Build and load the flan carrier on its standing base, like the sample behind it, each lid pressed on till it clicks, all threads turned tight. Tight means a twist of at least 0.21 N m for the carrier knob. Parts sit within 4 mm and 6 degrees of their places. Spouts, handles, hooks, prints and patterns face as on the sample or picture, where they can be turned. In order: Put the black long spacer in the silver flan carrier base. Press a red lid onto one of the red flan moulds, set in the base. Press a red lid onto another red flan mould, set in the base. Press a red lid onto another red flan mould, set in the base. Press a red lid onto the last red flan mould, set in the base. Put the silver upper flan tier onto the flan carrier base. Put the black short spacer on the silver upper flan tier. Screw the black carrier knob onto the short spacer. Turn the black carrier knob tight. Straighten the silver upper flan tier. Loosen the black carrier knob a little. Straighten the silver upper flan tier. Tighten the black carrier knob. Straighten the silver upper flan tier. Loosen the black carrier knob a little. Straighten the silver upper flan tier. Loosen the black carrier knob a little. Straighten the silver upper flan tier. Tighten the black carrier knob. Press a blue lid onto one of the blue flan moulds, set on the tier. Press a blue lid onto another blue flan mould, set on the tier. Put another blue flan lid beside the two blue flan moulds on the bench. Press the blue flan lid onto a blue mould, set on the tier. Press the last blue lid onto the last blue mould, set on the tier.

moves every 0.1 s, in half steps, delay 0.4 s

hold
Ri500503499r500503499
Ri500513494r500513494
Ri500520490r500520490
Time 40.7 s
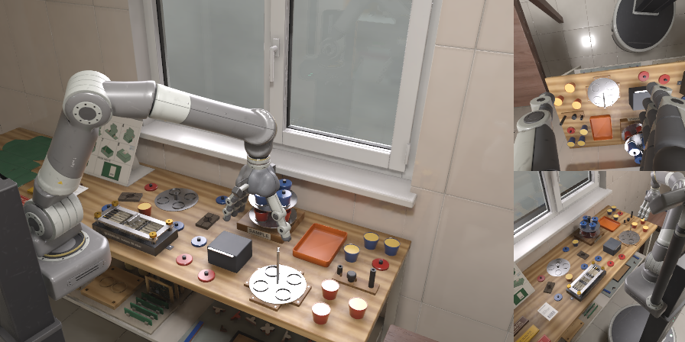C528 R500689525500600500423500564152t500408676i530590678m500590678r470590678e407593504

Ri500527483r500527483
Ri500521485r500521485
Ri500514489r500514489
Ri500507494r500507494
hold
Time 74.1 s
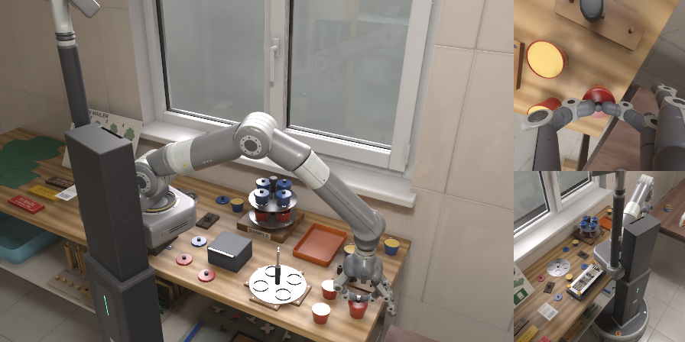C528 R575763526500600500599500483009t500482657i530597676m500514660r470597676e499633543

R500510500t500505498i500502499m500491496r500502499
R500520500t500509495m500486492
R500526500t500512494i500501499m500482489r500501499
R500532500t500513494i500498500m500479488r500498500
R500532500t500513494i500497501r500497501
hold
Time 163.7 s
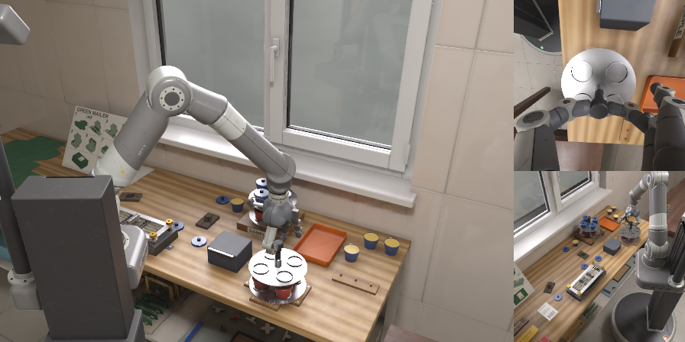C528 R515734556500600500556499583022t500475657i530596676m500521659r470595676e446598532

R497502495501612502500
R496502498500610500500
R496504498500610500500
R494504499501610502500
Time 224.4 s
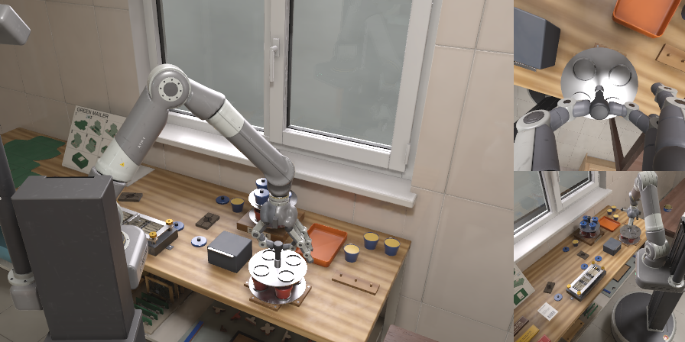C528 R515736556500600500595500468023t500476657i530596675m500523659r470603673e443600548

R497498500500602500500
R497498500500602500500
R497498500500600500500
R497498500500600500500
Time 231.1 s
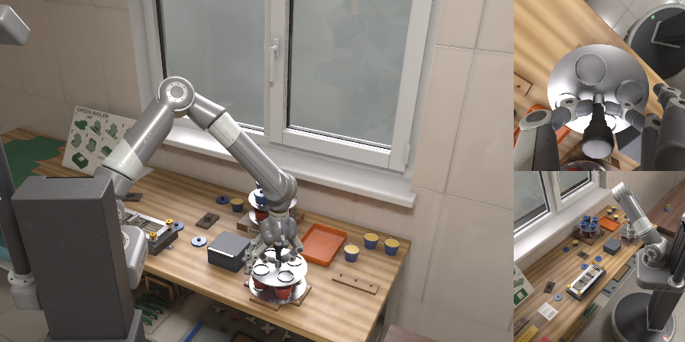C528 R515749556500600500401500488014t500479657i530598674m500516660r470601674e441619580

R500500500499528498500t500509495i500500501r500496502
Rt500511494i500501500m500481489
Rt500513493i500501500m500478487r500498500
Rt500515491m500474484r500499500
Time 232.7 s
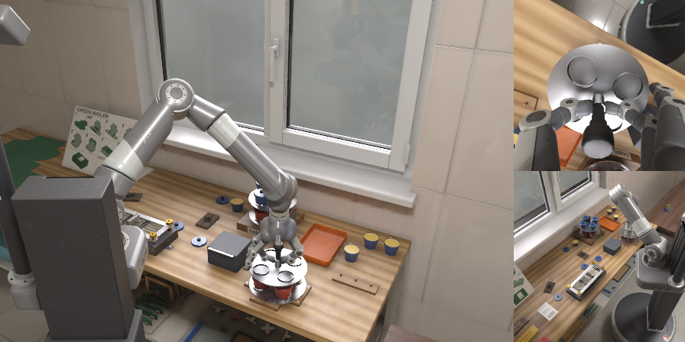C528 R515749556499600501401499516014t500479657i530594677m500516660r470595676e440622583

R500500497500528497500
hold
R500500500502510499500
hold
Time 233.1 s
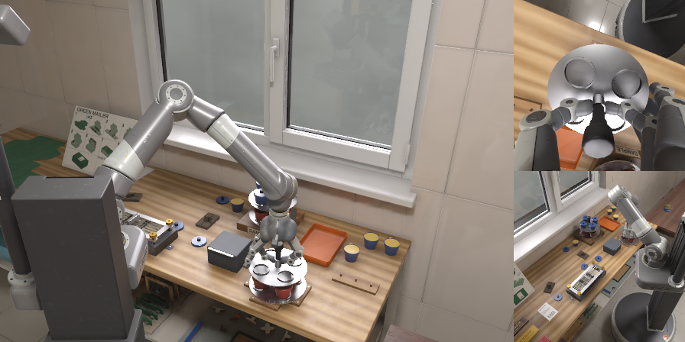C528 R515749556499600500403499524014t500479657i530594677m500517660r470595676e440624585

hold
hold
R501500502499502498500
hold
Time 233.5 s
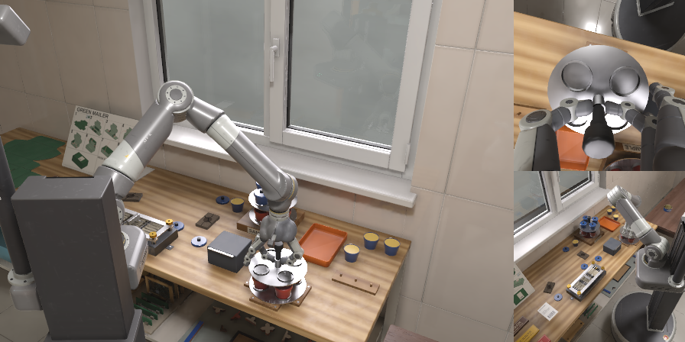C528 R515749555499600501406499535014t500479657i530594677m500517660r470595676e440625586

hold
Rt500511494m500480489
Rt500501500m500499500
Rt500498500m500501500
Rt500497500m500502500
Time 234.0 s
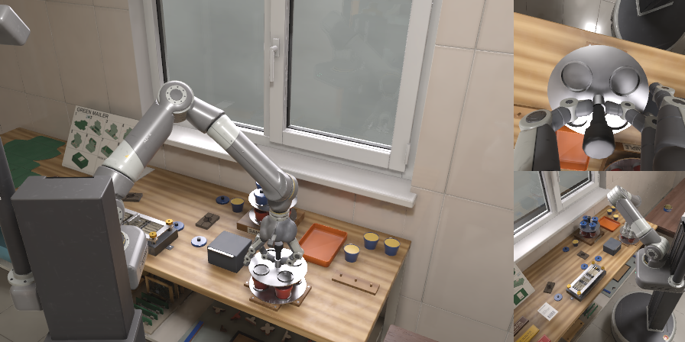C528 R515749556499600500406499535015t500479657i530594677m500517660r470595676e440625586

Rt500496499m500502499
Rt500492500i500509496m500508499r500509496
Rt500491500i500517491m500512499r500519490
Rt500495500i500521487m500508500r500522486
Ri500519487r500518487
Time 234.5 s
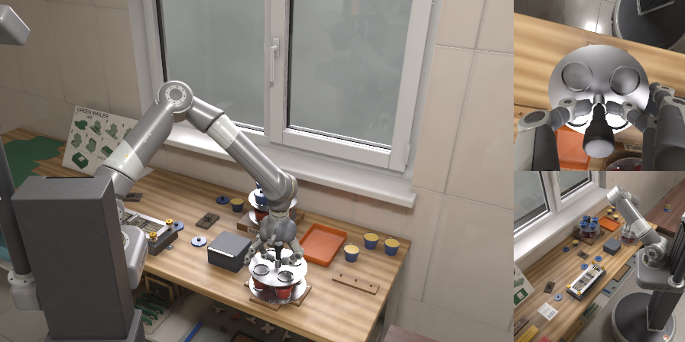C528 R515749556500600500407499536020t500476658i530594677m500520661r470595676e440625587

Ri500514489r500511491
R500494500500492500500i500509493r500507494
R500484500500476500500t500500501m500499500
R500474500500466500500i500502498r500503498
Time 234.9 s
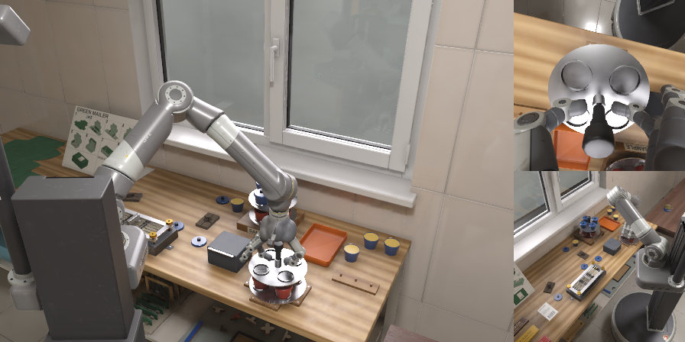C528 R515749556500600500407500536037t500469657i530612667m500529660r470614665e439625587

R500468500500462500500
R500466500500462500500i500501499
R500464500500462500500i500504496
R500466500500462500500e492466471
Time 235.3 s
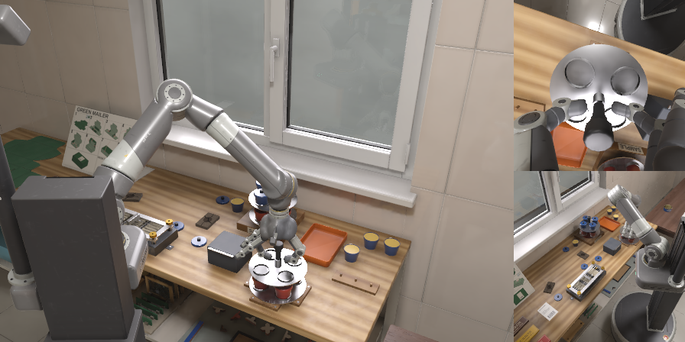C528 R515746556500600500403500524037t500469658i530624657m500529660r470623658e439623586

R500472500500464500500e493468473
R500480500500472500500i500503497
hold
Ri500503497
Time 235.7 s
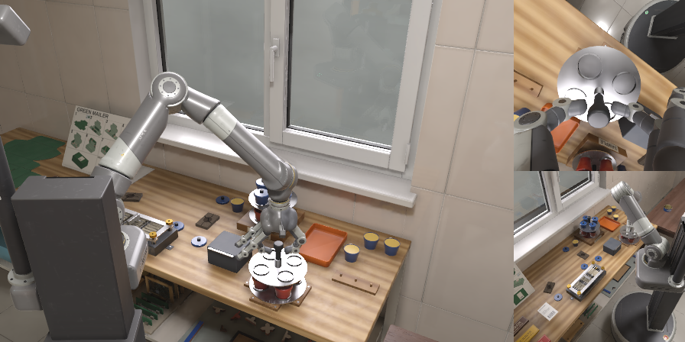C528 R515739556500600500400500495037t500469658i530622659m500529660r470625657e437616581

hold
hold
Rt500505500m500495500
hold
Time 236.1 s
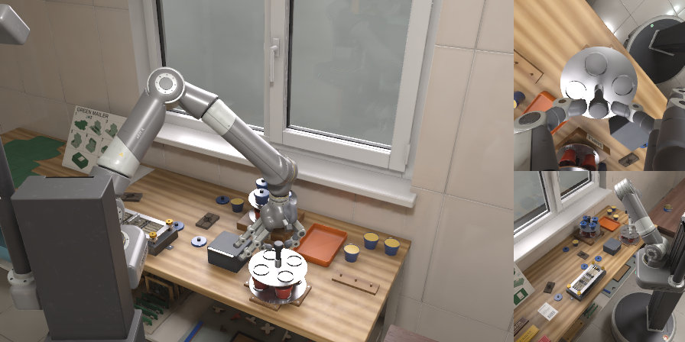C528 R515735556500600500402500479037t500469658i530621660m500529660r470625657e436611576

Rt500505500m500495500
Rm500495500
Rt500498500m500499500
Rt500507496i500502498m500487493r500498502
Rt500516491i500498501m500474484r500495505
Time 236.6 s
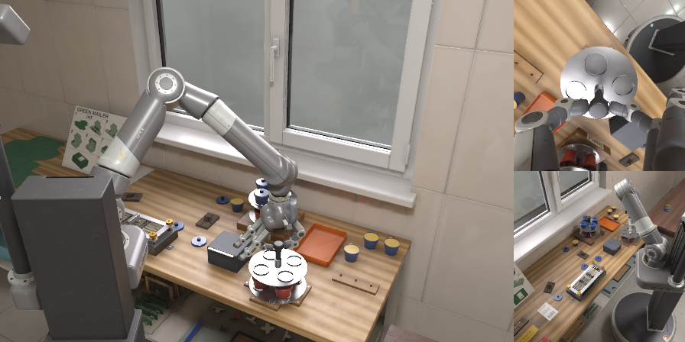C528 R515736556500600500402500479029t500472658i530621660m500525660r470625657e436612576

Rt500522487i500495504m500466477r500491507
R500498500500480500500i500494505m500468479r500492507
R500498500500446500500t500523488i500495503m500466478r500492506
R500498500500424500500i500496502r500492506
R500498500500416500500i500497502r500492505
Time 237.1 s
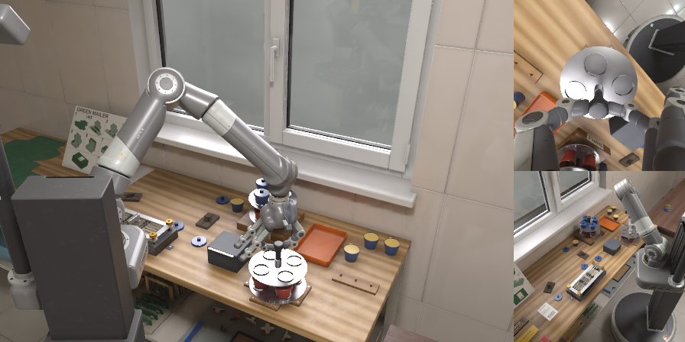C528 R515736556500600500402500479024t500474657i530617664m500521659r470621660e436612577

R500498500500414500500t500522488i500492505r500492505
R500498500500414500500i500492505r500493504
R500498500500434500500i500495503r500493504
R498498501500468500500i500497501
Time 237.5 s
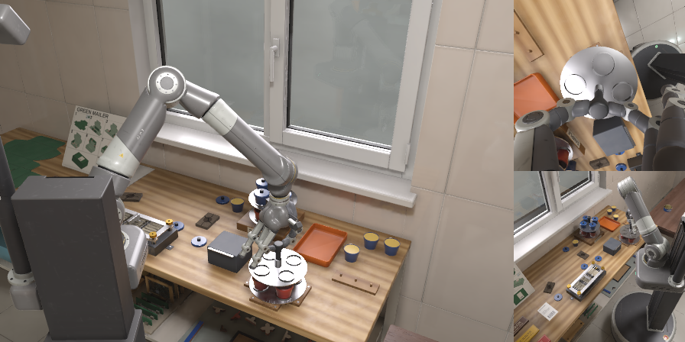C528 R515736556500600500419500441023t500475657i530609669m500521659r470611668e437609572

Ri500498501r500495502
Ri500497501
Ri500496502r500497501
Rt500512495i500499501m500481491r500500501
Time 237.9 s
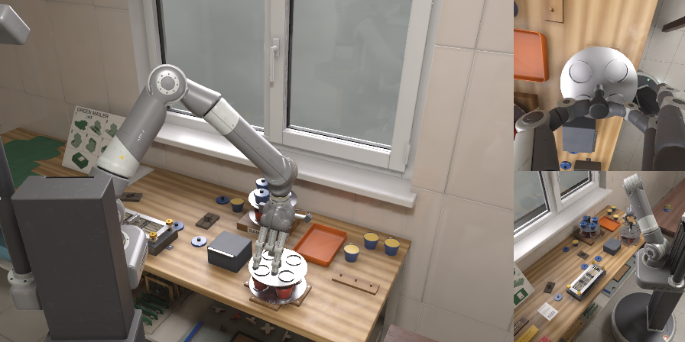C528 R516736556499600500460500408023t500475657i530603673m500521659r470602673e439605565

Rt500500499i500502499m500499500r500502499
Rt500498500m500501500
Rt500497500m500501500
Rt500497499m500502499r500501500
Rt500495500i500507496m500505499r500507496
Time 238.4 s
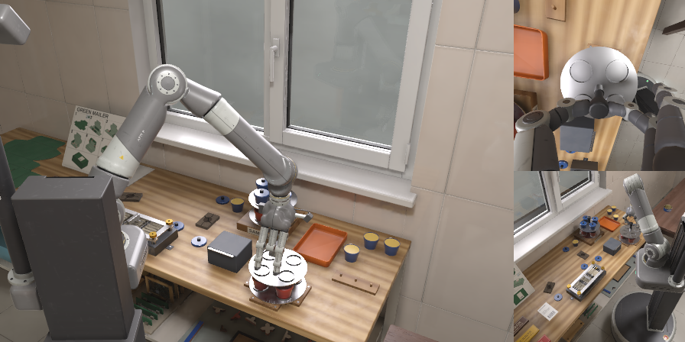C528 R516736556499600500461500408024t500475657i530599675m500522659r470599675e439605565

Ri500515490m500506500r500515491
Rt500498501i500516489m500504501r500516489
Ri500515489m500501501r500516489
Ri500510492r500511491
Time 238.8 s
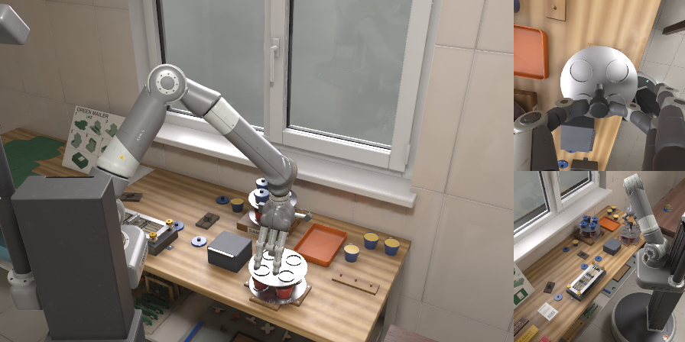C528 R515735556499600500461500408030t500471657i530601674m500525659r470600674e439605565

R500508500i500507495r500507494
R500526500r500503497
R502542499
R500552500
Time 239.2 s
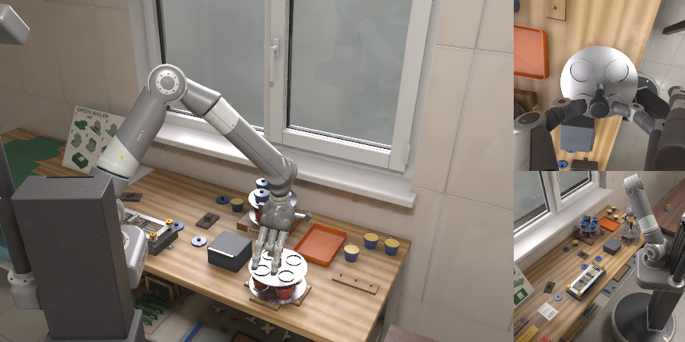C528 R515736556499600500461500408037t500468658i530619661m500529660r470620661e439605565

R500548500r500505496
R499534498
R500518500i500500499r500503497e508504494
hold
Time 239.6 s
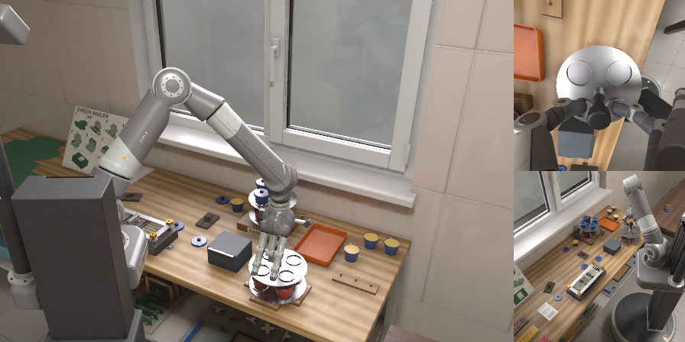C528 R516742556499600500461499408037t500468658i530624657m500529660r470621660e441608566

Ri500501499
hold
R498500501
hold
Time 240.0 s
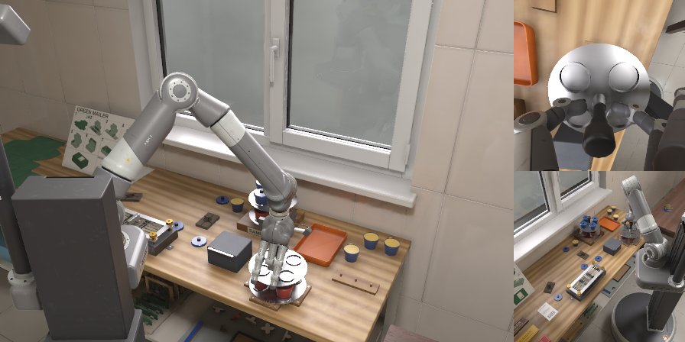C528 R516749556499600500461500408037t500468658i530623658m500529660r470624657e445611567

Rt500505500m500496500
Rm500495500
Rt500505500m500495500
Rt500503500m500495500
Rt500503500m500495500
Rt500503500m500495500
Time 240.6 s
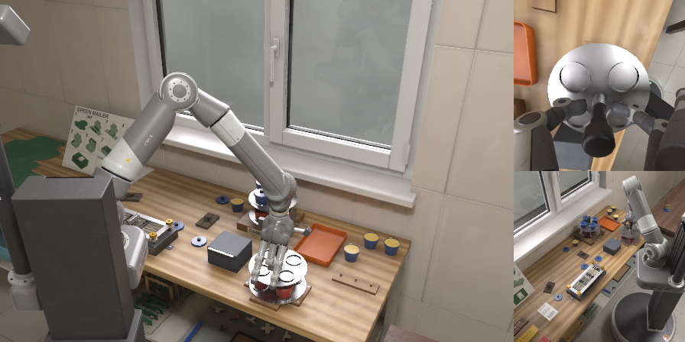C528 R515749556499600500461500408035t500469658i530625657m500528660r470625657e445611567

Rt500503500m500495500
Rt500504500m500499500
Rt500504500m500501500
Rt500500499m500498499
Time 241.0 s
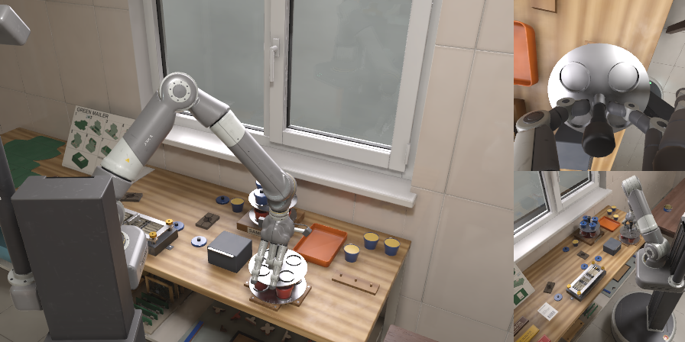C528 R515749556499600500461500408024t500474658i530625657m500522660r470625657e445611567

Rt500507495i500496503m500484492r500496503
Rt500515490i500493506m500472482r500493506
R500500500500502500500t500521486i500493506m500465475r500492506
R501498502500510500500t500521487i500492506m500467476r500492506
R501498502502520499500t500522487i500492506m500466476r500492506
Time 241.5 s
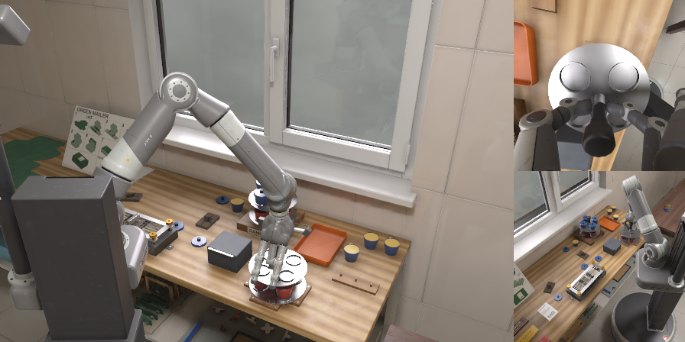C528 R515749556499600500461500408019t500477658i530625657m500520660r470625657e445611567

R501498502502524499500i500492505r500492505
R501498502500524500500i500492505r500492505
R500498500500516500500t500521487i500492505r500492505
R500498500i500492505m500465475r500492505
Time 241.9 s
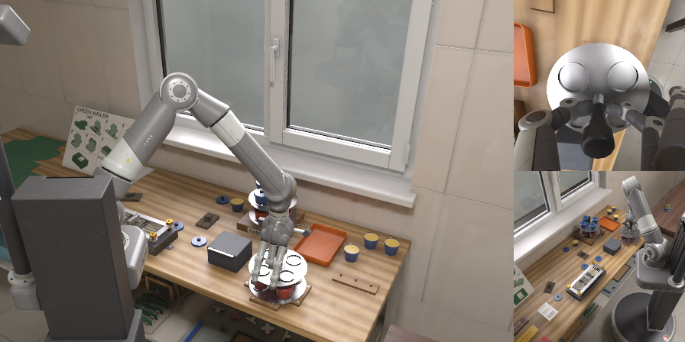C528 R515749556499600499458499409015t500479657i530617663m500517659r470616663e445612567

Ri500492505r500492504
Rt500519488i500491504m500467477r500491504
Rt500516491i500491504m500471481r500491504
Rt500513493i500491504m500476485r500492504
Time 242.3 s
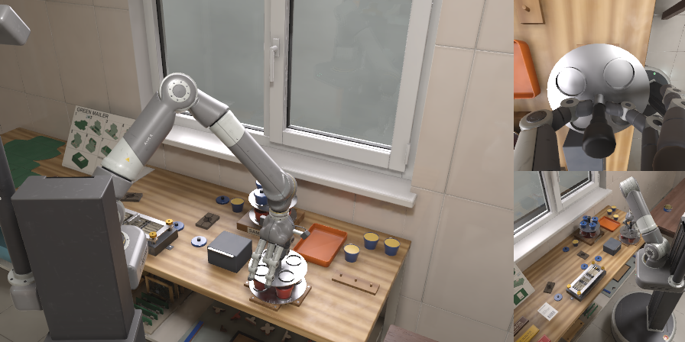C528 R515749556499600499444499417014t500480657i530607670m500517659r470607670e444613570

R500498500502512499500t500510495i500492503m500480489r500493503
R500498500502532499500t500508496i500496502m500482491r500496502
R500498500502534499500t500510495i500500501m500481489r500500501
R498500501502518499500t500512493i500502500m500478486r500502499
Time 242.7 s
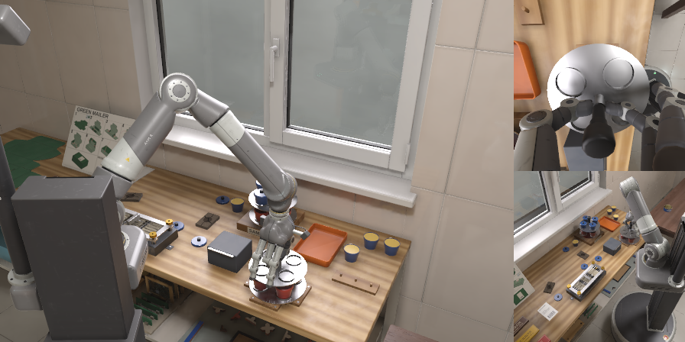C528 R515749556499600499444499417014t500480657i530596675m500517660r470596675e444613570

R500500500t500515492i500502499m500474484r500502499
Rt500517490m500472481
Rt500519488m500469478
R501500502500512500500t500521487m500466475r500501500
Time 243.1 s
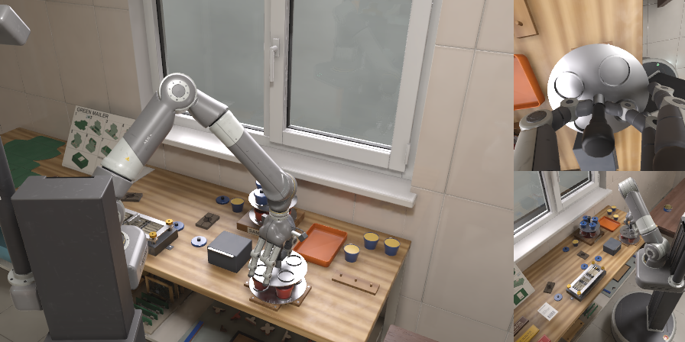C528 R515749556500600500431499428014t500479657i530592677m500517660r470592678e444614571

R501498502500534500500t500522487m500465475
R500498500500536500500
R500500500502520499500
R500500500
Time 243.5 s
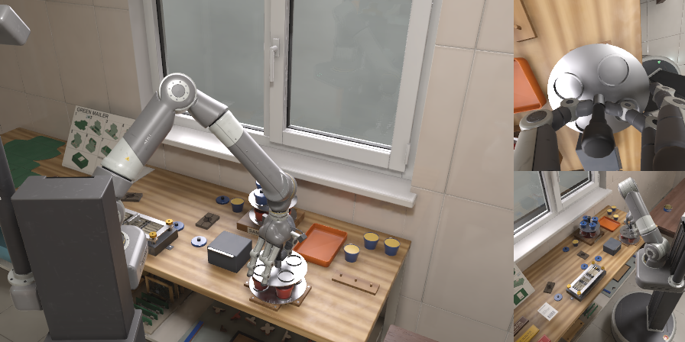C528 R515749556500600500429500430013t500480657i530594677m500517659r470593677e444614572

hold
hold
R500500500500508500500
R500500500500512500500
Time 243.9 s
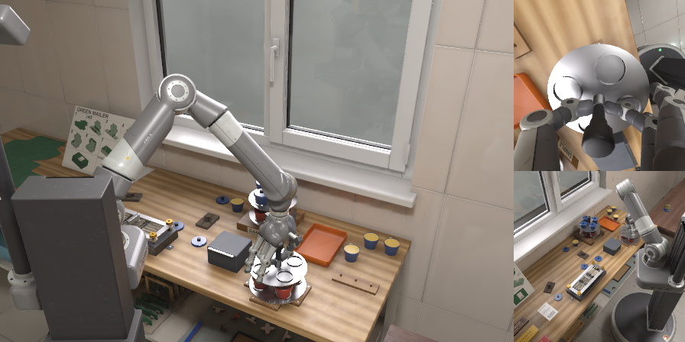C528 R515749556500600500417500444014t500480657i530594677m500517660r470594677e443615574

hold
hold
R500500500502504499500t500517491m500471482
Rt500506497m500489495
Rt500499500m500500501
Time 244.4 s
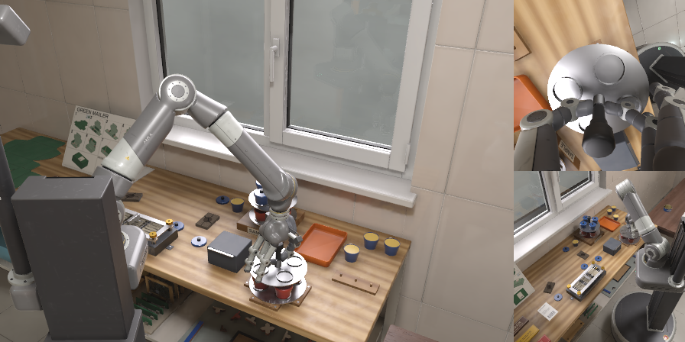C528 R515749556499600499416499446014t500480657i530594677m500517660r470594677e443616575

Rt500498500m500502500
Rt500497500m500503500
Rt500496499m500503499
Rt500489501i500515492m500511499r500515492
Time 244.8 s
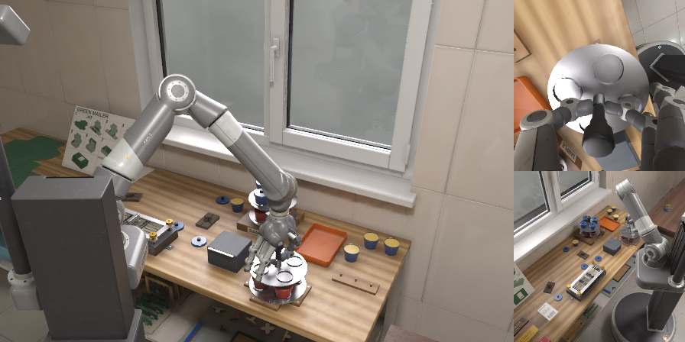C528 R515749556499600500415499447015t500479658i530594677m500517660r470594677e443616575

Rt500491500i500520489m500509500r500522487
Rt500495500i500522486r500522486
Ri500516488r500515489
Ri500511491r500510492
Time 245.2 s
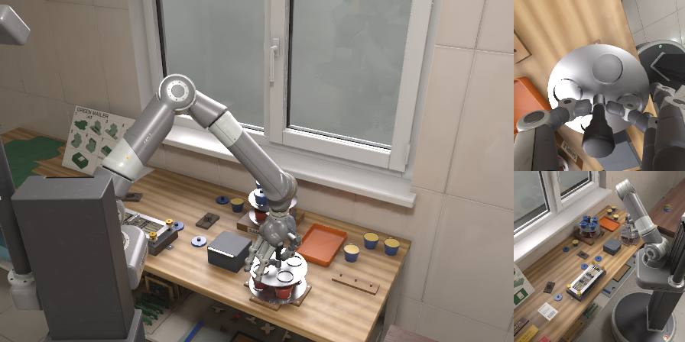C528 R515749556500600500415500448023t500475657i530594676m500521660r470595676e443616575

Ri500507495
R500498500500498500500
R500490500500484500500i500501499r500502498
R500478500500470500500
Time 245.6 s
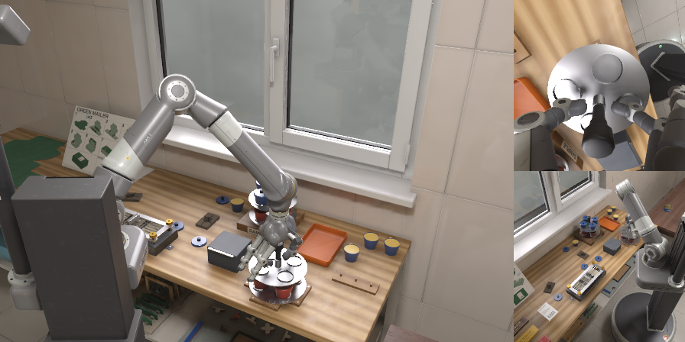C528 R515749556500600500414500448037t500469657i530619661m500529660r470619661e443616575

R500470500500464500500i500501499
R500466500500462500500i500503497
R500464500500462500500i500503497
R500464500500462500500i500504496
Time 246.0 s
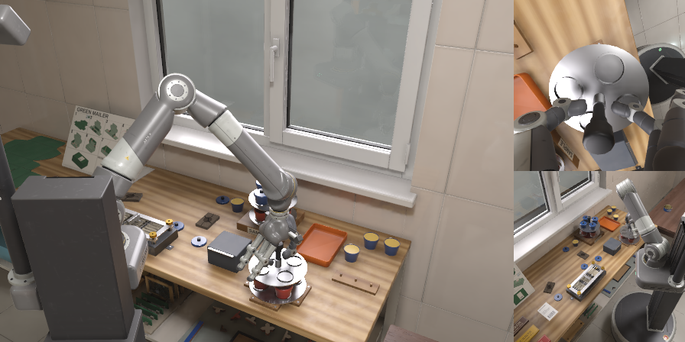C528 R515747556500600500419500441037t500468657i530623659m500529660r470624657e443615574

R500468500500462500500i500503497
R500476500500466500500
R500488500500480500500
Ri500503497
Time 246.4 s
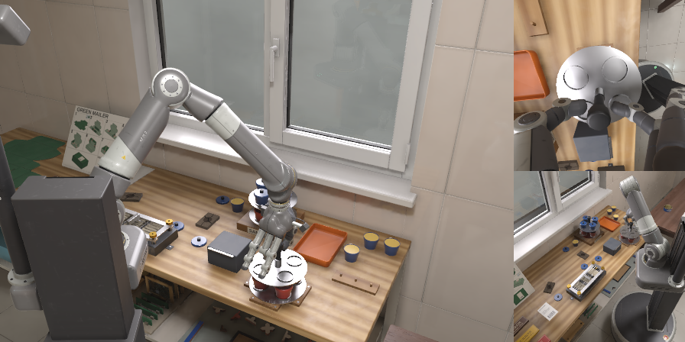C528 R516740556500600500439500420037t500468658i530620661m500529660r470625657e440609569

hold
R500500500i500503497
Rt500504500i500506495m500496500
Rt500505500m500495500
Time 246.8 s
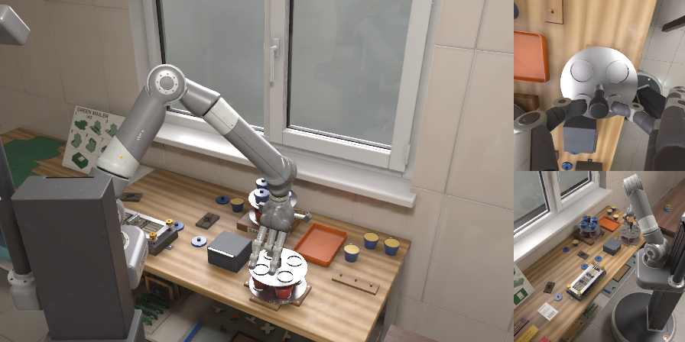C528 R515736556500600500457500410037t500469658i530620662m500529660r470625657e438605565

Rm500495500
Rt500503500m500495500
Rt500498500m500495500
Rt500502499m500493497r500499501
Rt500511494i500497503m500480489r500495505
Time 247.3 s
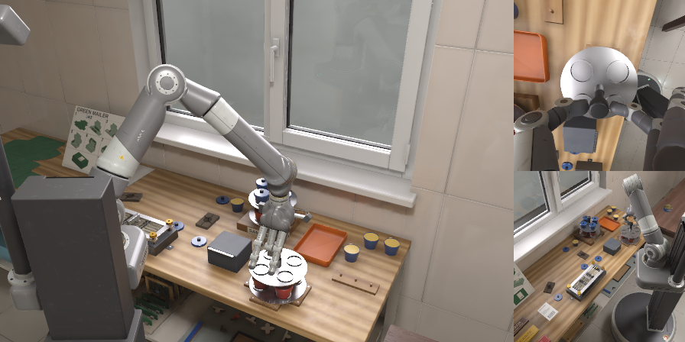C528 R516736556500600500456500410030t500472657i530623659m500526660r470625657e438605565

Rt500520489i500493506m500469479r500493506
R501498502500492500500t500521488i500491508m500467477r500493506
R500498500500458500500t500523488i500492506m500466477r500492506
R500498500500420500500i500491506r500492506
R500498500500402500500t500522489i500494504r500492506
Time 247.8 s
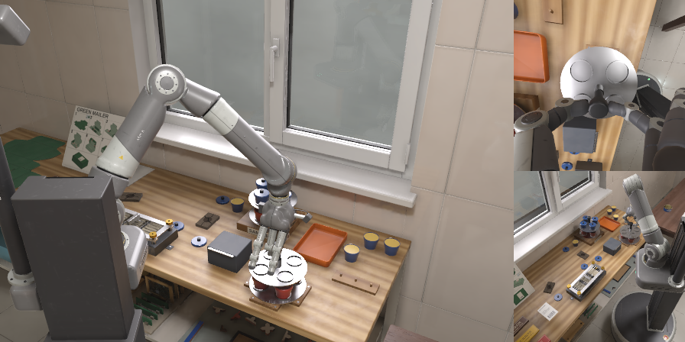C528 R515736556500600500456500410025t500473657i530624658m500522660r470624658e438605565

R498498501500398500500r500492505e511482453
R498498501500400500500i500502499r500492505
R498498501500400500500
R498498501500400500500m500465477r500493504
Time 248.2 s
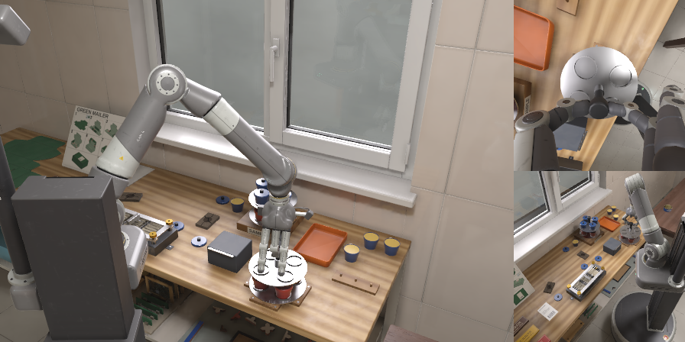C528 R516736556500600500486500401023t500475656i530610669m500521659r470614666e439604562

R498498501501400502500
R497498500501400502500
R497498500500408500500
R497498500500444500500r500498501
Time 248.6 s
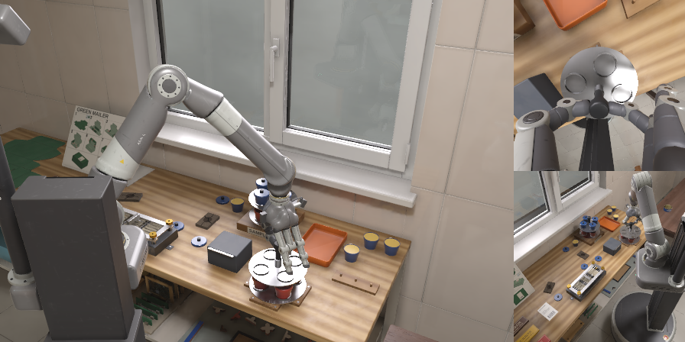C528 R516736556500600499559499420023t500475657i530606672m500522659r470605672e441601553

R497498500500480500500
hold
hold
Rt500516492m500472484r500499500
